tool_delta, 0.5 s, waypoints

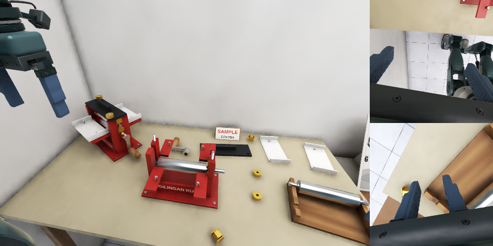R 454 417 213, -21 97 -14, -57 -1 82, 35. L -275 152 294, 0 100 0, 94 0 -33, 110. Base. Head 19 33. Camera 529, 0 55 84, 100 0 0

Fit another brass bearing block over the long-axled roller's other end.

R457416511480500575500 L500500500500500500500 B500500500
